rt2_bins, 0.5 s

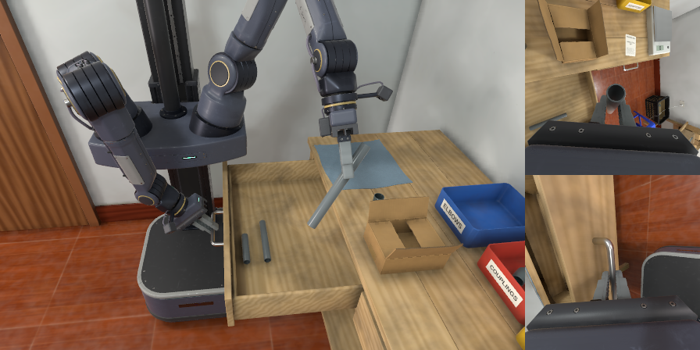R 295 112 678, -1 65 -76, 1 -76 -65, 12. L 481 417 1012, 55 8 -83, 82 -25 52, 19. Camera 991 191 1427, -78 8 -62, 10 99 0

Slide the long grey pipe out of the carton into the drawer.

0 128 128 128 128 128 128 255 107 88 84 74 128 179 255
